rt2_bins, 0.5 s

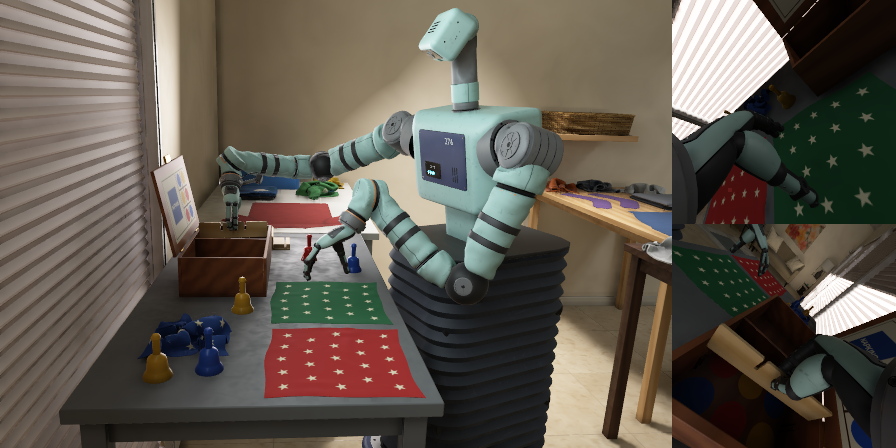R 533 -366 113, 0 9 -100, 38 92 8, 0, tips 11 33 104, 17 42 105, 3 44 105. L 405 -2 80, 0 0 -100, -100 0 0, 81, tips 13 10 103, 18 -89 104, 3 -89 105. Base. Camera 874 1062 478, -40 -88 -24, -91 41 3

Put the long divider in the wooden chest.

0 128 128 118 128 128 128 255 128 128 128 128 129 128 128 126 127 128 128 128 128 128 128 0 128 128 128 128 128 128 128 128 128 128 128 128
